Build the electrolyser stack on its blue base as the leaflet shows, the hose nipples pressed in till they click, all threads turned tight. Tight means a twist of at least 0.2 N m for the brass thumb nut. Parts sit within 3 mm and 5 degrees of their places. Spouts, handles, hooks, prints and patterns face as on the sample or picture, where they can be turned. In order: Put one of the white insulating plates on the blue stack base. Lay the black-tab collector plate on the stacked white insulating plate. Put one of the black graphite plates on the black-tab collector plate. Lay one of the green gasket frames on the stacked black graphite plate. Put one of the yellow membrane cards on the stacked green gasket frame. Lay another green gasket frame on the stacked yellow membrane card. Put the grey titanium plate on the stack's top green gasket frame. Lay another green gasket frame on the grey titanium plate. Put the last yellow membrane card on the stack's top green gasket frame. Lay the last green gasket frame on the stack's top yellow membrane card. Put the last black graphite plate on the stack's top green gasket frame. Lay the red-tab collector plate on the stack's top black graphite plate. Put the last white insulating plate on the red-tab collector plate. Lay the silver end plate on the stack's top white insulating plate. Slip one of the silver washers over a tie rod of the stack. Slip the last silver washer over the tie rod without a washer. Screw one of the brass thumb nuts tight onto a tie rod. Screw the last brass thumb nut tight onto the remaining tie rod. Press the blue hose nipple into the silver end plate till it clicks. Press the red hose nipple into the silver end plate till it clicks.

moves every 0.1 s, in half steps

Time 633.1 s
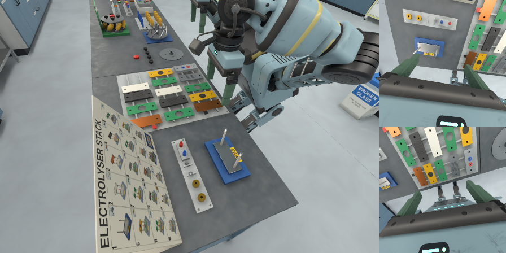C550 R511576451500600500472500596110e501550521 L524582351500600501473499596110e598549345

hold
E501504
E504511
E505516
hold
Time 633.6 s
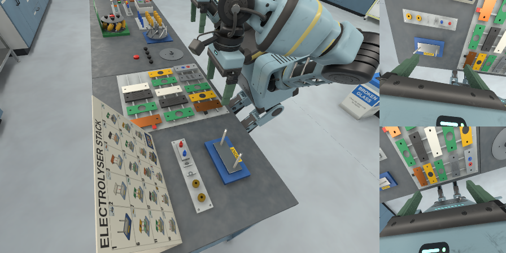C550 R511576451500600500472500596110e501550521 L524582351500600501473499596110e598549345

hold
hold
hold
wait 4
R500502500 L500502500
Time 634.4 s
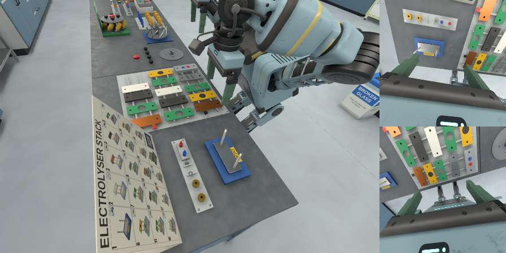C550 R511576451500600500472500596110e501550521 L524582351500600501473499596110e598549345

Re498496501 Le501494498
Re497490503 Le503490497
Re496486505 Le504486495
Re494486505 Le502484494
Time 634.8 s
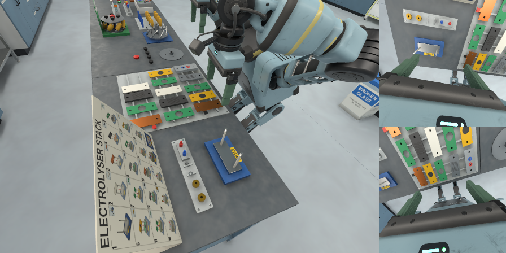C550 R511576451500600500472500596110e500548522 L524582351500600501473499596110e599547344

R498502499e494484506 L498502499e504480495
Re494480506 Le504478493
Re496478507 L500502500e504476493
Re496476507 Le504474493
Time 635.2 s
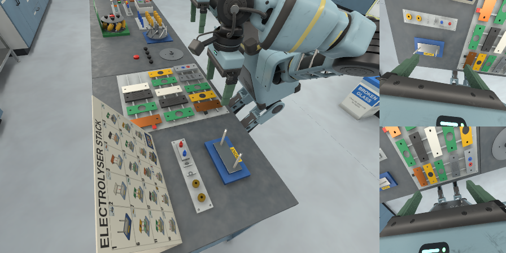C550 R511577450500600500472500596110e499544523 L524583351500600501473499596110e599542343

Re496476507 L500502500e504470493
R500502500e496472507 L498502499e504468493
Re498472508 Le504466495
R498502499e498472506 Le501466496
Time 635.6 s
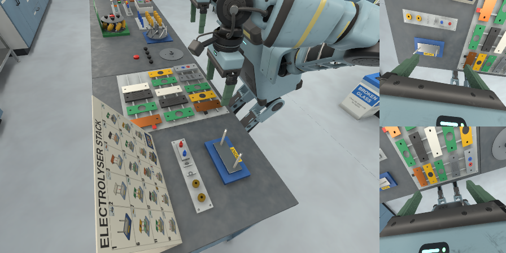C550 R511577451500600500472500596110e499538525 L524583351500600501473499596110e600536341

Re500472506 Le501464496
Re503468505 Le501462498
Re505468506 Le500460500
Re507468504 L500500500e499458502
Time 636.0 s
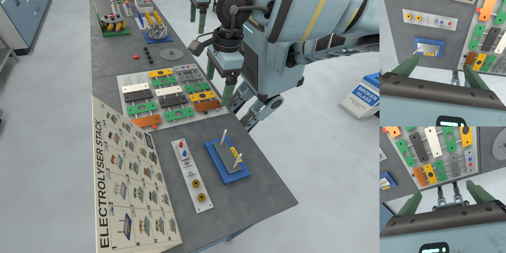C550 R511577451500600500472500596110e499532526 L524583351500600501473499596110e601528341

R500500500e511466505 Le499458504
Re511470504 Le499460504
R500500500e511476504 L500500500e499468504
Re512480502 Le499474504
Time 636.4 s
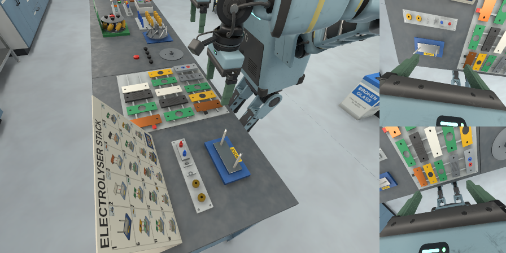C550 R511577451500600500472500596110e502525527 L524583351500600500473500596110e600519342

R500500500 L500500500
Re508488500 L500494500e501486504
R500498500 Le501490504
hold
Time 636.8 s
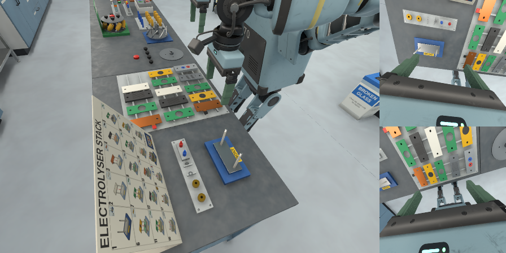C550 R511576450500600500472500596110e503523527 L524582351500600500473500596110e600516343

hold
R500498500
hold
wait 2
B500503501
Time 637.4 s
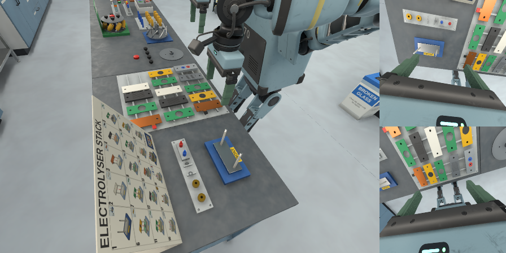C550 R511577451500600500472500596110e503523527 L524582351500600500473500596110e600516343

B501507503
B502511506
B502516508
B503520510
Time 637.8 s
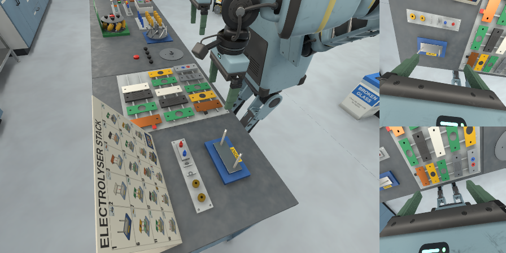C550 R512576445500600500471500596110e503523521 L526582345500600500471500596110e603516338

B503524512
B504528513
B504531514
B504533516
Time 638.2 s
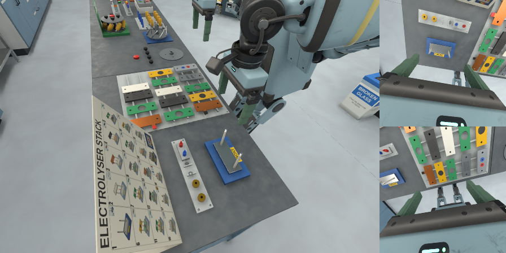C550 R515576430500600500467500594110e503523506 L533582331500600500468500595110e610516327

B505535518
B505537518
B505538518
B505538518
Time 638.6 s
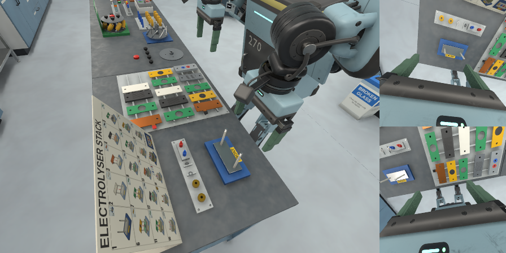C550 R520576410500600500462500593110e504523485 L543582312500600500463500593110e620516312

B505538519
B505537519
B504536518
B504534516
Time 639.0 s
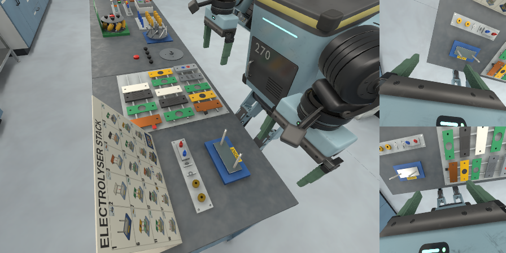C550 R526576390500600500457500590110e506523464 L555582293500600500458499591110e631516298

B504532515
B504529514
B504526513
B503523511
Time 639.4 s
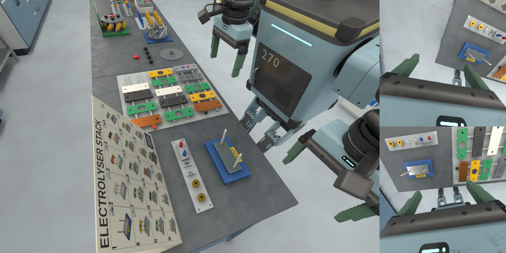C550 R532576374500600500453500588110e508523447 L565582279500600501454499589110e641516287

B503519509
B502514507
B501509505
B501505503
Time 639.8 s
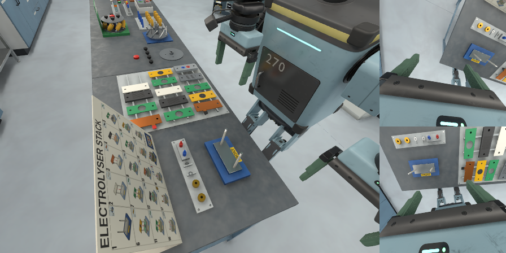C550 R535576365500600500451500587110e510523439 L570582271500600501452499588110e646516281

hold
hold
hold
hold
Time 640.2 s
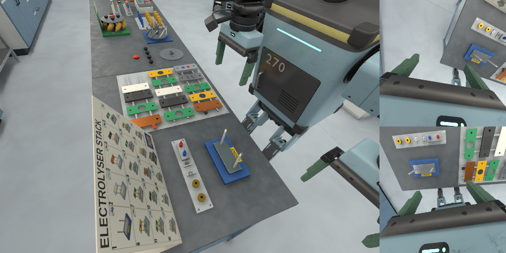C550 R535576365500600500451500587110e510523438 L570582271500600500452500587110e646516281

L500500500
hold
hold
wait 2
L504500498
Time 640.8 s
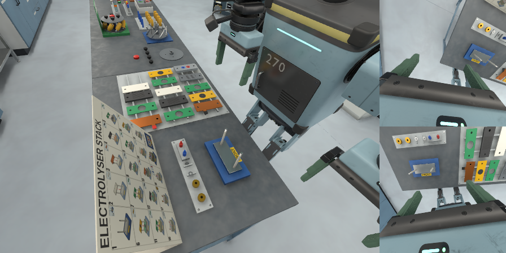C550 R535576365500600500451500587110e510523438 L570582271500600500452500587110e646516281

L508498493500498500500
L513498489499496502500
L516496484499494502500
L522496483499492502500
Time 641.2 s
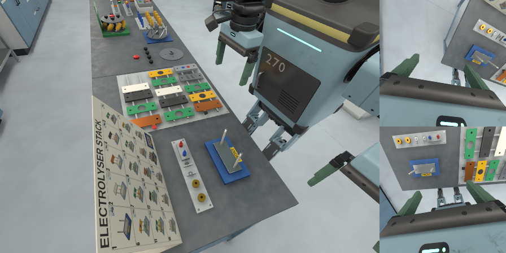C550 R535576365500600500451500587110e510523438 L573582268499600500449499586110e649517280

L526496478499490502500e527504502
L533498475499488502500e531504502
L537498473500488500500e535510500
L541500473499486502500e539514500
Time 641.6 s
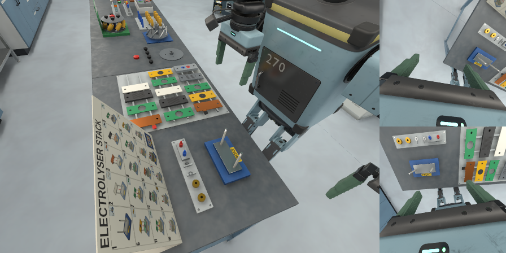C550 R535576365500600500451500587110e510523438 L580581263498600499442499581110e656518280

L544506472501486503500e542518499
L546506473502486504500
L546508473503484502500
L547516479503484502500
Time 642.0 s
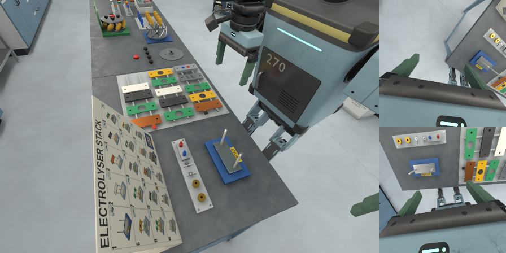C550 R535576365500600500451500587110e510523438 L590583257496600501433496574110e665524280

L544518479503486502500
L543524486505486503500
L539530488508486502500
L534534494508488502500
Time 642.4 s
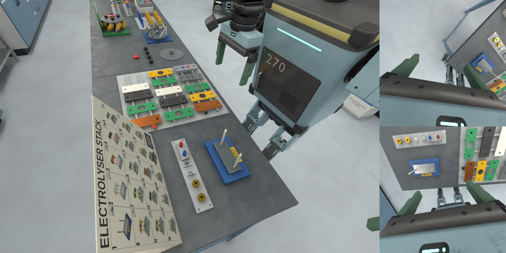C550 R535576365500600500451500587110e510523438 L599589255493600505426491566110e675534279

L524536498508490502500
L516540505510494503500e523558492
L508542509510496503500e518568489
L501544514510498503500e509568489
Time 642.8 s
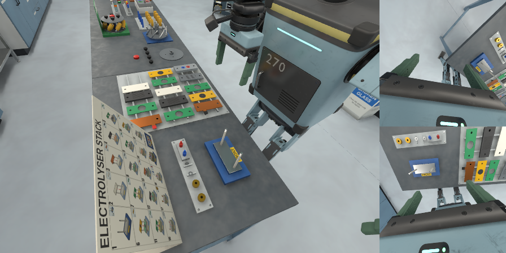C550 R535576365500600500451500587110e510523438 L602597256490599511423485562110e680546277

L490544517509500501500e498562487
L480542523509502501500e487560486
L472538525508504502500e480558483
L463534527508508502500
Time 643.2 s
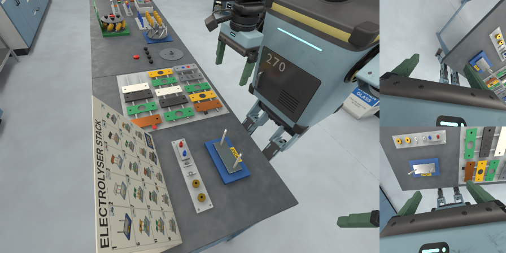C550 R535576365500600500451500587110e510523438 L597606261489598518425480563110e678558274

L458530529508510502500e466548483
L454530531507512504500
L444518532504514505500
L443510530502514504500e449524484
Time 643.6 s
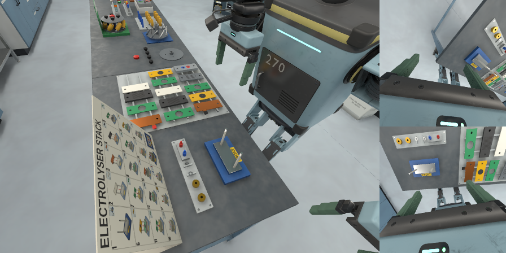C550 R535576365500600500451500587110e510523438 L587611268489597523431476568110e669568271

L447514527503514502500e452516486
L446508524502516504500e451508488
L449508524501516503500e449506489
L450502522498516503500e452496491
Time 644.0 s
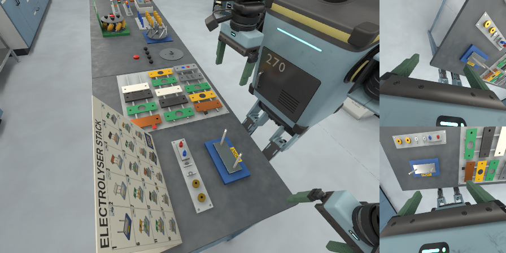C550 R535576365500600500451500587110e510523438 L576613273490596525440474576110e659570268

L453500521497516501500e452492491
L455494518496516500500e451486492
L458494517494514499500e453482493
L460490514491514499500e456476495
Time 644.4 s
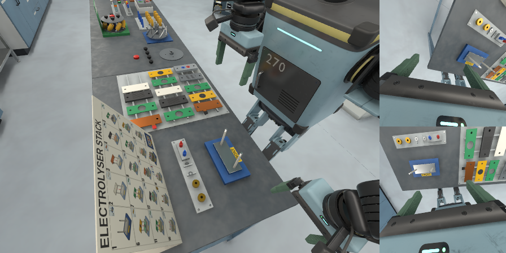C550 R535576365500600500451500587110e510523438 L566612277493597523449477583110e648568266

L463492511491514499500e458476496
L468488507491512499500e462472498
L474486506489510498500e465470500
L476484502488510497500e467470501
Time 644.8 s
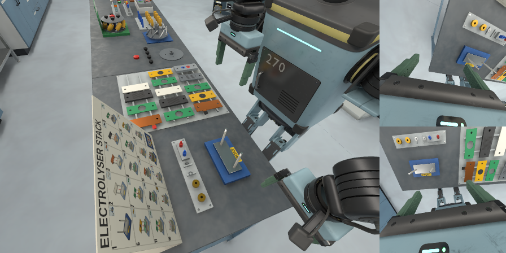C550 R535576365500600500451500587110e510523438 L559609278496599516457484589110e640562266

L478486501488508497500e471470502
L482488499489508498500e477470503
L483484497489506498500e479470504
L487484495489506498500e481472505
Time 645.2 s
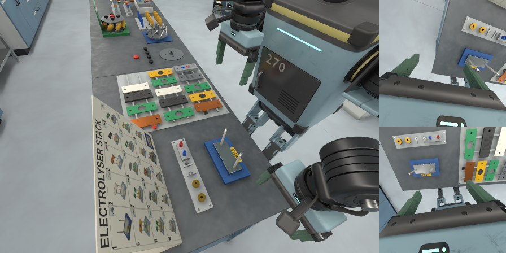C550 R535576365500600500451500587110e510523438 L555606278498600508461492592110e634555267

L489490496492504498500e484478504
L490488494492504498500e486478504
L493490496494504499500e491478504
L495492497494502499500
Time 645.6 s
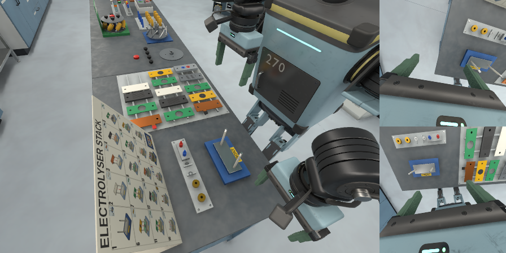C550 R535576365500600500451500587110e510524438 L554604277500600502464498593110e631551267

L495490497
L498498496497500498500
hold
hold
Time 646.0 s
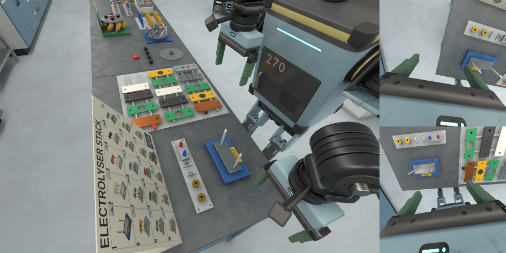C550 R535576365500600500451500587110e510523438 L553603276500600500464500593110e630549268

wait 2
R503500499499502497500
R506502497499504495500
R512504495496506491500
R517506494495510485500
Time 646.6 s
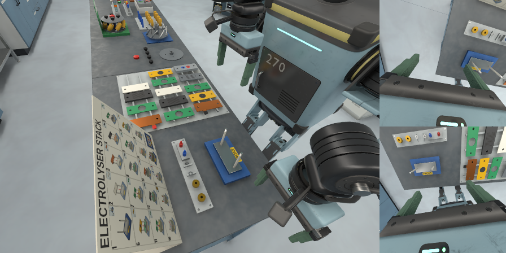C550 R537577365504600499453503588110e509524438 L553603276500600500464500593110e630549268

R524506491493516480500e492510509
R529504487492520474500e491510511
R532500484490524469500e489514515
R536500482490528462500e485520517
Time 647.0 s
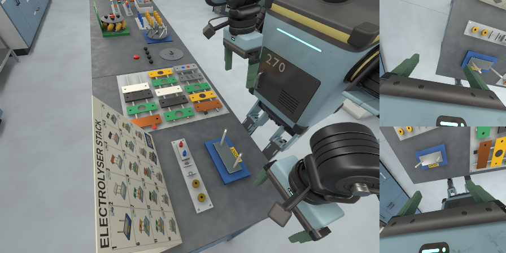C550 R543578362522597492468515594110e507527441 L553604276501600500464500593110e630550268

R540490479490532457500e484524519
R539490476493538452500e482530519
R539478472493542448500e483528520
R533470466495548441500e483530525 L500498500
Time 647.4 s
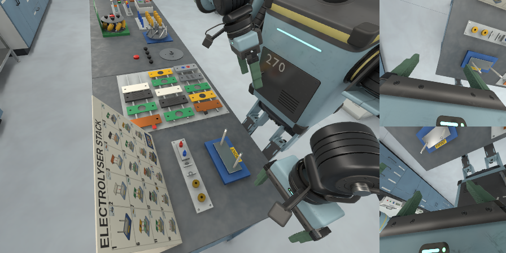C550 R551575357549584476502526597110e504532445 L553603276500600500464500593110e630549268

R526460464498552436500e482536527
R513452461501554431500e484536528
R501450459506556427500e483540529
R483444458509560422500e485542530
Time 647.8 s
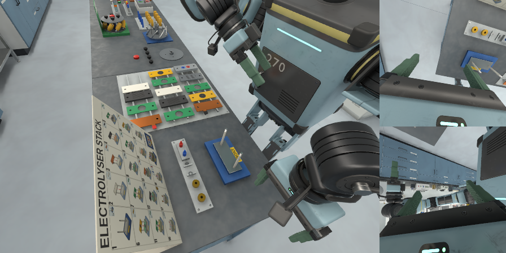C550 R554565349569554452551511586110e501539450 L553603276500600500464500593110e630549268

R462442457512562416500e486542536
R441444459515562411500e488542537
R418456462518562406500e490546538
R396468467519564404500
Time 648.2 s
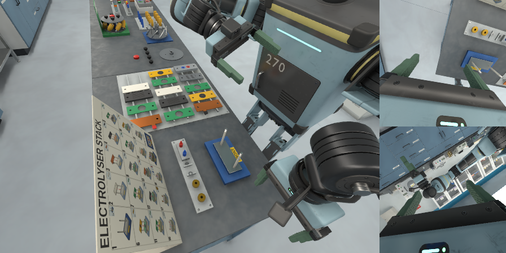C550 R542554340563517424574459553110e498548458 L553603276500600500464500593110e630550268

R378482475521564401500
R365506486523564397500
R355528499523564397500
R349550514523564397500
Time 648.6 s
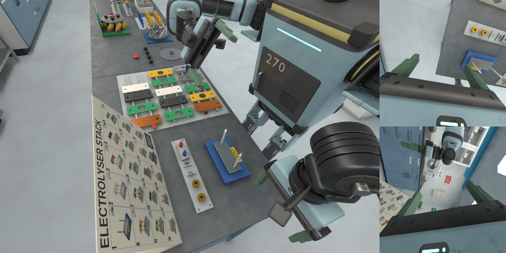C550 R514554336524498403537408512110e497557467 L553603276500600500464500593110e630549268

R350576531523564397500
R359598548523564397500
R371618564522566399500
R388630578521568404500
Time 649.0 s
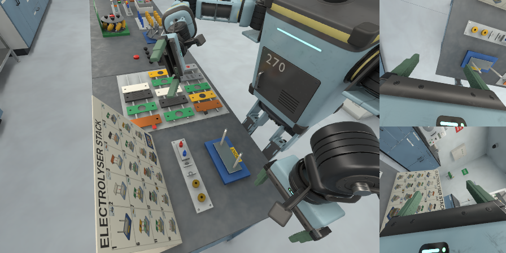C550 R484574346479514403463407495110e498565476 L553603276500600500464500593110e630549268

R406636594521568408500
R424632611520568414500
R439622624519570419500
R456608632518570425500
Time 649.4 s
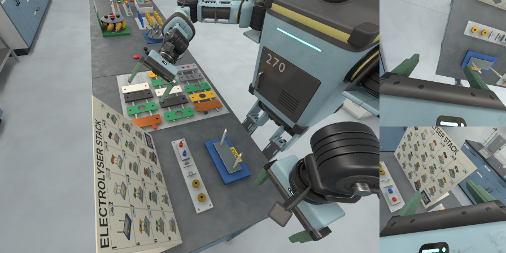C550 R467602369455550426416449517110e502571486 L553603276500600500464500593110e630549268

R473596635518566429500
R492588634519564435500
R508574630520560442500
R524564622519556447500
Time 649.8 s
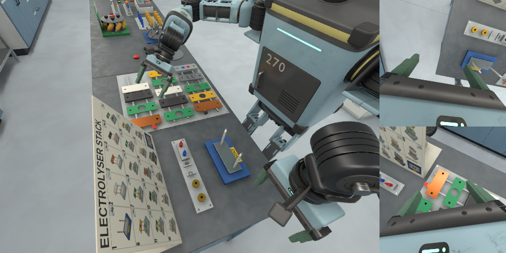C550 R465621398458580457417486554110e506572496 L553603276500600500464500593110e630549268

R533554614519552451500
R539544604521548456500
R541534593520542461500
R542524582518536464500
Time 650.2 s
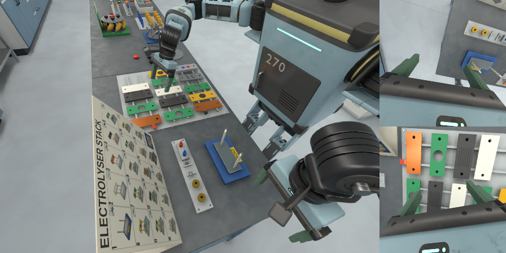C550 R473631421477595482440501580110e510572504 L553603276500600500464500593110e630549268

R540516570515532470500
R538512559514526476500
R532508549512522479500
R526504538510516483500
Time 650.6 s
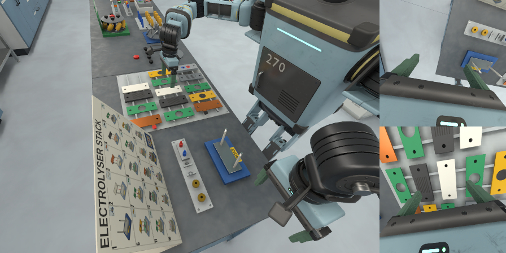C550 R481634434493600495458502591110e513571508 L553603276500600500464500593110e630549268

R520502530510512487500
R513502517507508492500
R507500508503504495500
hold
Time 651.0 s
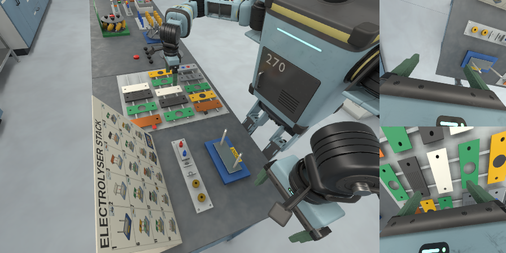C550 R484634439500600500464500593110e514571509 L553603276500600500464500593110e630549268

hold
hold
R501512498499500502460
R501524498499500502460
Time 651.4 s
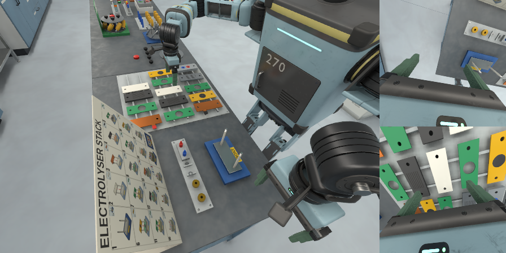C550 R484635438500600500464500593109e514571509 L553603276500600500464500593110e630549268

R500538500500500500460
R498546499500500500471
R500542500
R500530500
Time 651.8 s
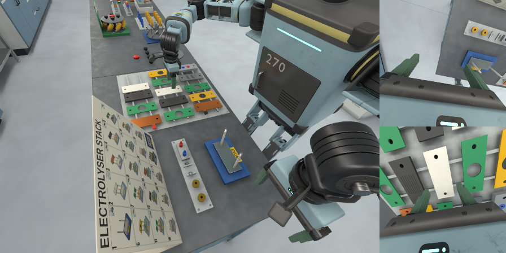C550 R484644438500600500464500593066e513574508 L553603276500600500464500593110e630549268

R500516500
hold
hold
hold
hold
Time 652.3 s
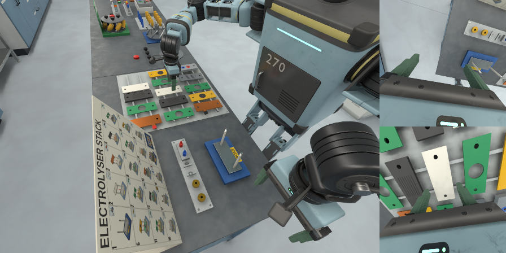C550 R484646438500600500464500593066e513574508 L553603276500600500464500593110e630549268

R492508498
R485518494
R483532493
R486540492
